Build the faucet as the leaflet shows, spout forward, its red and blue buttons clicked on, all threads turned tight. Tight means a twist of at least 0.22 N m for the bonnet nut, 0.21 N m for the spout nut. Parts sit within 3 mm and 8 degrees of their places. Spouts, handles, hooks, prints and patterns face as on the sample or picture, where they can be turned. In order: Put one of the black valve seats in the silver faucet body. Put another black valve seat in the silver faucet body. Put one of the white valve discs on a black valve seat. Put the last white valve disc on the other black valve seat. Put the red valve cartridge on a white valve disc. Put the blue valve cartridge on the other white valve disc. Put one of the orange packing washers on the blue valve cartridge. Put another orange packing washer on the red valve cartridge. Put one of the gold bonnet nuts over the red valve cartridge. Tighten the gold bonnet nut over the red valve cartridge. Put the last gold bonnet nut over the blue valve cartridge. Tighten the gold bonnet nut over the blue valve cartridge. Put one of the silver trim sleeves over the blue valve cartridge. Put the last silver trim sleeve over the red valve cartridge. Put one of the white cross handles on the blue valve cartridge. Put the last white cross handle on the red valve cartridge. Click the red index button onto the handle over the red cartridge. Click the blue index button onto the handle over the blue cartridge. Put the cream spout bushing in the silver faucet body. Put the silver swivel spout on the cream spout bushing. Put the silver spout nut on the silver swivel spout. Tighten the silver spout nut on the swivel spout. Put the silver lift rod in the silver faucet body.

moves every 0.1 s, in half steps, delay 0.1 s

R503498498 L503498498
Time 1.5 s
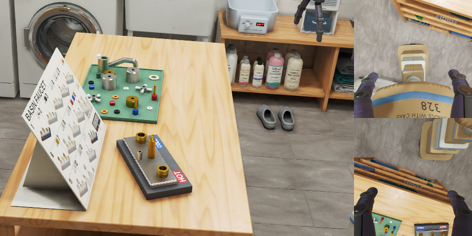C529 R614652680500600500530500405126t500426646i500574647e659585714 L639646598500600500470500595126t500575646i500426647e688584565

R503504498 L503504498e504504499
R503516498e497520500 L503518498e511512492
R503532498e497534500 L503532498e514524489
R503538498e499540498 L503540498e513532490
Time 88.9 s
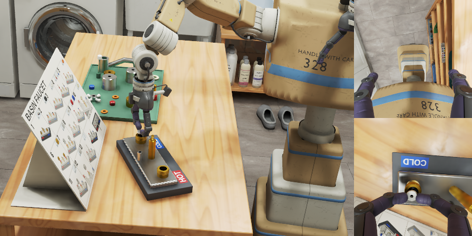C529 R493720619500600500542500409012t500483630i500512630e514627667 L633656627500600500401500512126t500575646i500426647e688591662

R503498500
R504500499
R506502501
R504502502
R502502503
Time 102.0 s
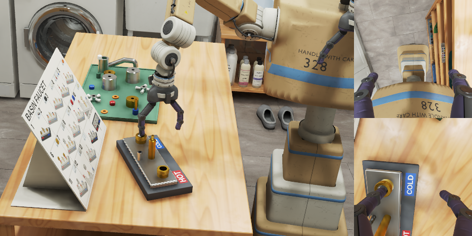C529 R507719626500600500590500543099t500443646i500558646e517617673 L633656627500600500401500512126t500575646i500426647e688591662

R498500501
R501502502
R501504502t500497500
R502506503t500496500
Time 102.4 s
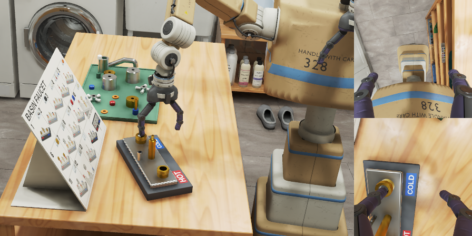C529 R506719626499600499590501543097t500444646i500558646e517618673 L633656627500600500401500512126t500575646i500426647e688591662

R501498502500500500500
Rt500495500
hold
hold
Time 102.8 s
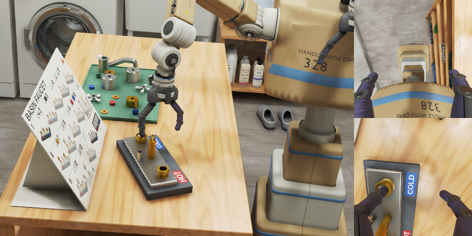C529 R507719626499600499590501543098t500444646i500558646e517617673 L633656627500600500401500512126t500575646i500426647e688591661

Rt500494499
Rt500493499
hold
R500492503500500497500t500493499
R500484503t500492499
R501480502
R502478503t500499499
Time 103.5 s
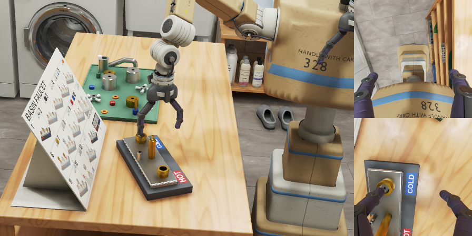C529 R506717626500600500590500543105t500436646i500558646e517616674 L633656627500600500401500512126t500575646i500426647e688591662

R502482503t500504500
Rt500505500
hold
hold
R504496502
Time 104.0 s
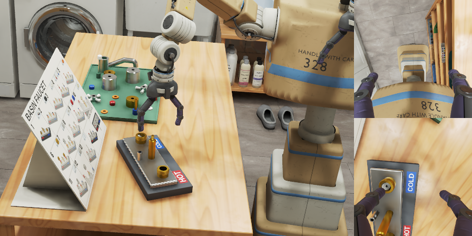C529 R506715626500600500590500543100t500441645i500558646e518616674 L633656627500600500401500512126t500575646i500426647e688591662

R505500504
R508504504
R508506504
R506506505
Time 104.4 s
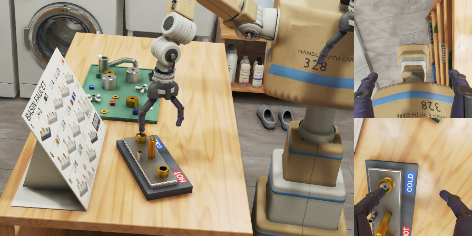C529 R507716626500600500590500543100t500441645i500558646e518616674 L633656627500600500401500512126t500575646i500426647e688591662

R505506504
R502506503
R501502502
R500500500
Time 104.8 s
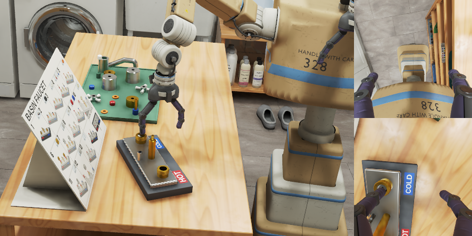C529 R507718626500600500590500543100t500441645i500558646e517617674 L633656627500600500401500512126t500575646i500426647e688591662

R500498500
R500498500
R498496501
R497496500
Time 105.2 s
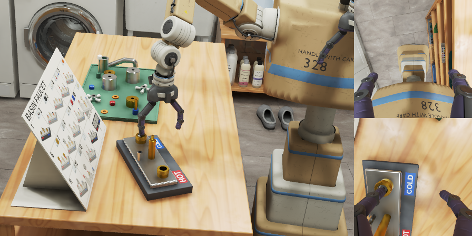C529 R506718626500600500590500543100t500441645i500558646e517617674 L633656627500600500401500512126t500575646i500426647e688591662

hold
R500498500
R500500500t500500501
R500500500t500499501
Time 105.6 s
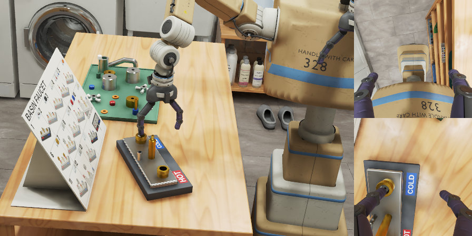C529 R506718626500600500590500543098t500443646i500558646e517617673 L633656627500600500401500512126t500575646i500426647e688591662

R500502503
R500504503t500497500
R501506502t500496500
R501498502500500500500
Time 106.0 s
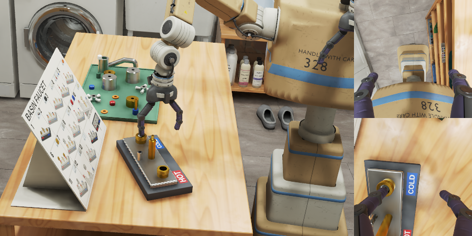C529 R506719625499600499590501543096t500445647i500558646e517618673 L633656627500600500401500512126t500575646i500426647e688591662

Rt500494499
Rt500494499
Rt500493499
Rt500492499
hold
Rt500492498
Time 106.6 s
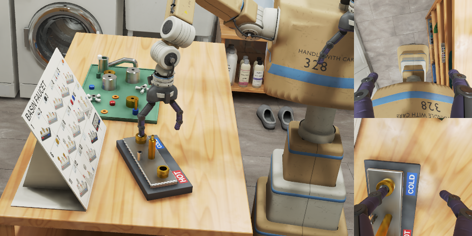C529 R506718625499600499590501543098t500443647i500558646e517617673 L633656627500600500401500512126t500575646i500426647e688591662

R498498501502500499500t500492498
Rt500492498
R498496501t500492499
Rt500491499
R498498501
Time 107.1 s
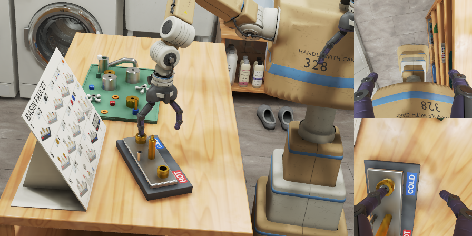C529 R506718625500600500590500543103t500438645i500558646e517617673 L633656627500600500401500512126t500575646i500426647e688591662

Rt500501500
R502494503t500505501
Rt500506501
hold
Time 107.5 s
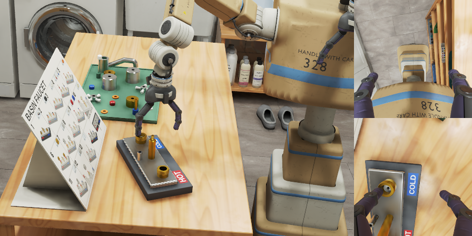C529 R505718625500600500590500543102t500440646i500558646e517617673 L633656627500600500401500512126t500575646i500426647e688591662

hold
R491482504500496500500t500502500i500496500
R476470508500488500500t500510500i500487500
R458470514500478500500t500510500i500487500
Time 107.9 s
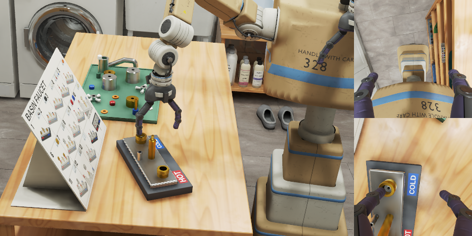C529 R504716626500600500589500546097t500442646i500556646e518616674 L633656627500600500401500512126t500575646i500426647e688591662

R443480521500470500500t500509500i500487496
R439486529498464501500t500506500i500488489
R444490535500462503500t500505500i500487485
R453490541501462502500t500506496i500489488
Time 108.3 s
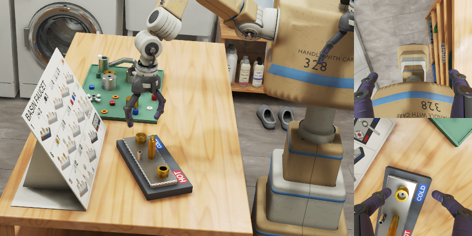C529 R490712631500600499574500568064t500454646i500535637e517616677 L633656627500600500401500512126t500575646i500426647e688591662

R462490546501462502500t500507492i500489494
R471492552500462500500t500509489i500490498
R478494557500462500500t500512488i500495500
R489496561501462502500t500510492i500495500
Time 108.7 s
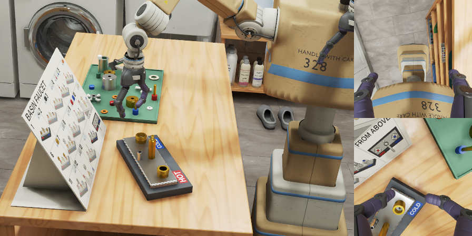C529 R483711640500600500555500584044t500464637i500525631e516614683 L633656627500600500401500512126t500575646i500426647e688591661

R498498567501464502500t500507495
R509500571500464500500t500505499
R516502578500462500500t500505500
R524502585501462502500t500506500
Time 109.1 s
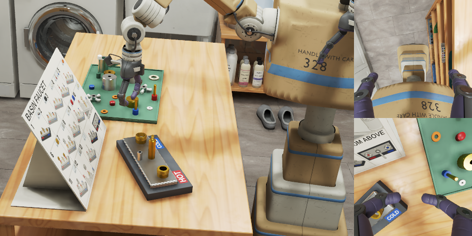C529 R483712657500600499526501597030t500474630i500521631e517610694 L633656627500600500401500512126t500575646i500426647e688591661

R534502587501464502500
R543504593500464500500e516488574
R548508594502464499500e511502587
R547526585502468499500e506510571
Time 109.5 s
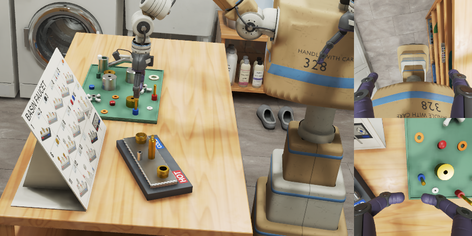C529 R491714676500600499499501600026t500478630i500521631e521607711 L633656627500600500401500512126t500575646i500426647e688591661

R541542567503476500500e497514540
R525548539503488500500e485520514
R511542514
R504526502500500500500
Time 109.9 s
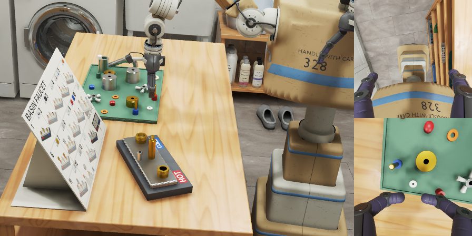C529 R497723685500600500488500599026t500479630i500521631e519611716 L633656627500600500401500512126t500575646i500426647e688591661

hold
hold
hold
R501508502
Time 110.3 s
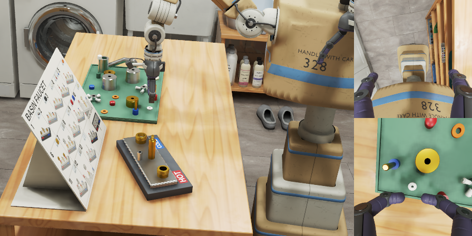C529 R497725685500600500488500599026t500479630i500521631e518612716 L633656627500600500401500512126t500575646i500426647e688591661

R501522502
R501532502
R501534502
R502528503
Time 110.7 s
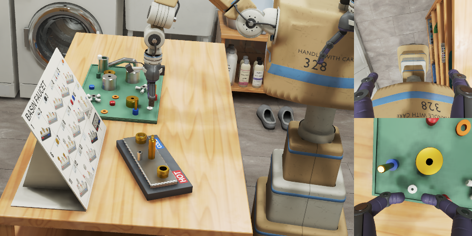C529 R496732685500600500488500599026t500479630i500521631e514616715 L633656627500600500401500512126t500575646i500426647e688591661

R504518502
R503508500
hold
hold
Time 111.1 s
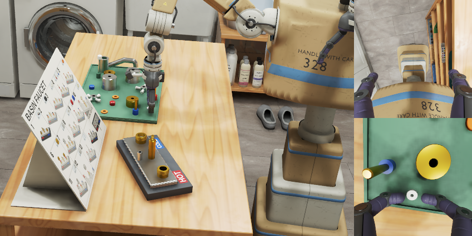C529 R497735685500600500488500599026t500479630i500521631e513619714 L633656627500600500401500512126t500575646i500426647e688591661

hold
Rt500503500i500495500
hold
Rt500503500i500495500
Rt500503500i500495500
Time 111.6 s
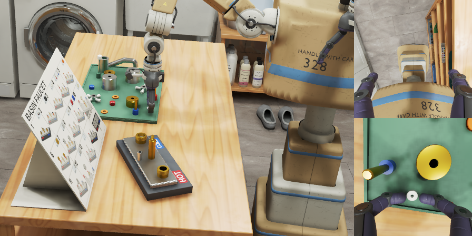C529 R497735685500600500488500599018t500482630i500516631e513618714 L633656627500600500401500512126t500575646i500426647e688591661

Rt500503500i500495500
Rt500503500i500495500
Rt500504500i500495500
Rt500500499i500498499
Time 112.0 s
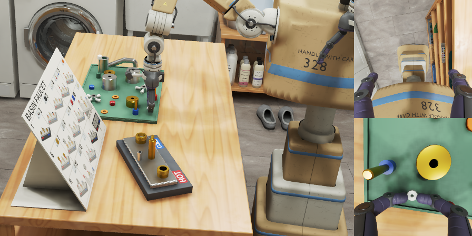C529 R497734685500600500488500599012t500484631i500513631e513618714 L633656627500600500401500512126t500575646i500426647e688591661

Rt500502498i500495497
hold
Rt500504498i500494497
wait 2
R503476500
R500454497
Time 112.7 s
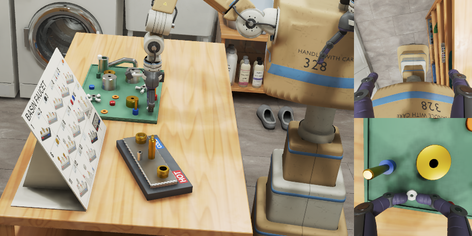C529 R497734685500600500488500599012t500483630i500512631e514617715 L633656627500600500401500512126t500575646i500426647e688591661

R490434480
R477426457
R466432433
R462450416
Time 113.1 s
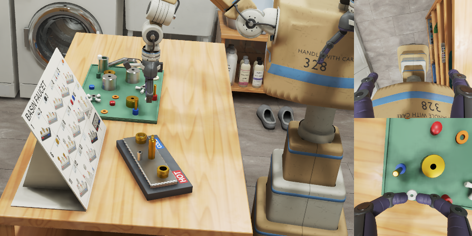C529 R492719676499600500488500599012t500483630i500512631e517611711 L633656627500600500401500512126t500575646i500426647e688591661

R462468406
R465478401
R476482398
R487480397
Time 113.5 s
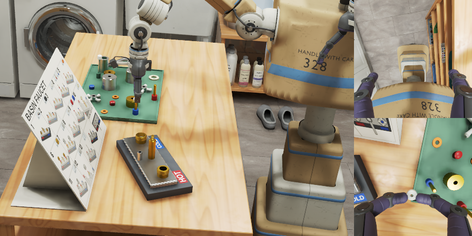C529 R485714658500600500488500599012t500483630i500512631e514614695 L633656627500600500401500512126t500575646i500426647e688591661

R508480394
R528480398
R554478412
R577478429
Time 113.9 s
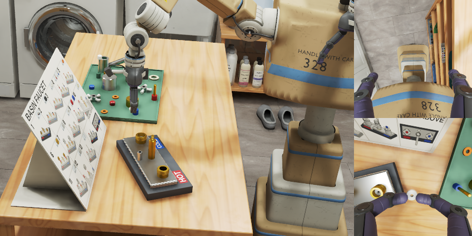C529 R487711635500600501488499599012t500483630i500512631e517614678 L633656627500600500401500512126t500575646i500426647e688591662

R591480451e516490478
R595484466e507496490
R578488484e499504496
R560492493e499504496
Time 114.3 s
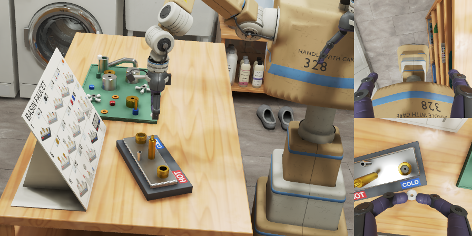C529 R508707624499600500488500599012t500483630i500512631e520613675 L633656627500600500401500512126t500575646i500426647e688591662

R532494499
hold
hold
hold
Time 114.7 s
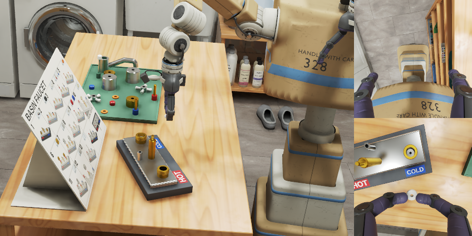C529 R512707624500600500488500599012t500483630i500512631e520612676 L633656627500600500401500512126t500575646i500426647e688591662

B502500500
B508501500
B516502500
B525503500
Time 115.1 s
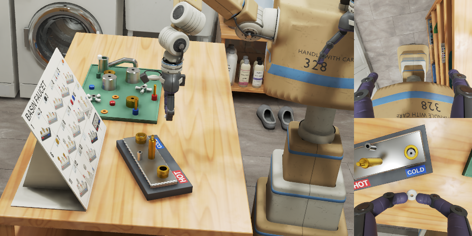C529 R512707622500600499488500599012t500483630i500512631e520613672 L633655625500600500401500512126t500575646i500426647e688591658

B532503500
B538504500
B542505500
B543505500
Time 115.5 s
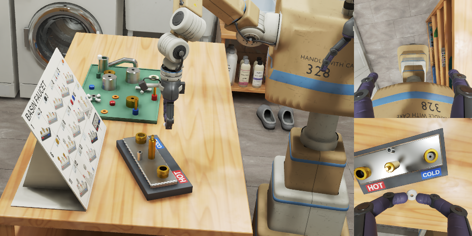C529 R511707605500600500488500599012t500483630i500512631e520613656 L633656607500600500401500512126t500575646i500426647e688591642

B543504500
R502496503 B542504500
B539504500
B534504501
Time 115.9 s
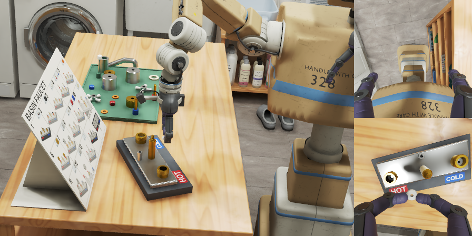C529 R511707587500600500488500599012t500483630i500512631e519613639 L632656590500600500401500512126t500575646i500426647e688591625

B526503501
B518502500
B509501500
hold
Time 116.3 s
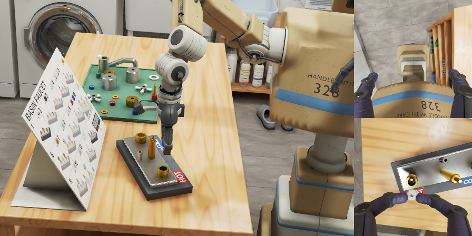C529 R511707578500600500488500599012t500483630i500512631e519612630 L633656581500600500401500512126t500575646i500426647e688591616

hold
hold
hold
R503510500
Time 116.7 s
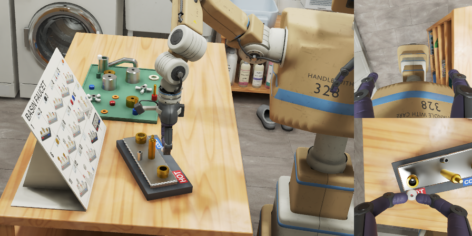C529 R511707578500600500488500599012t500483630i500512631e519612630 L633656582500600500401500511126t500575646i500426647e688591616

R502524503
R501538504
R501544504
R501540502
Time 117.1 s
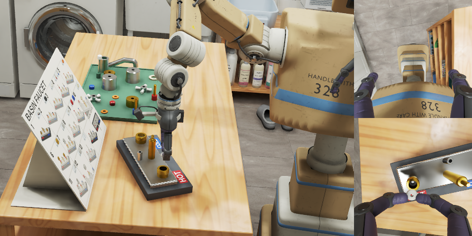C529 R511715579500600500488500599012t500483630i500512631e517616628 L633656581500600500401500511126t500575646i500426647e688591616

R501528502
R504514502
hold
hold
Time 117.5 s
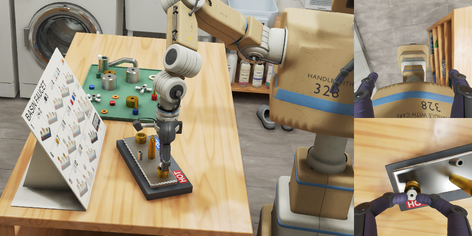C529 R511719578500600500488500599012t500483630i500512631e516619626 L633656581500600500401500511126t500575646i500426647e688591616

hold
R502500503
R501504504
R501504504
